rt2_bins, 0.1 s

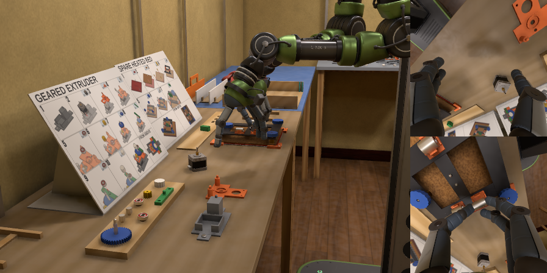R 377 58 69, -4 2 -100, -93 37 5, 12, tips 0 -15 144, 12 19 147, -12 9 144. L 370 328 97, 0 0 -100, 71 71 0, 122, tips 0 70 146, 12 -69 147, -12 -69 147. Base. Camera 146 1482 444, 26 -93 -28, -97 -26 -2

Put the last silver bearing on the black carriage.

0 128 128 127 128 127 131 255 128 128 128 128 128 128 128 128 128 128 128 128 128 128 128 9 128 128 128 128 128 128 128 128 128 128 128 128
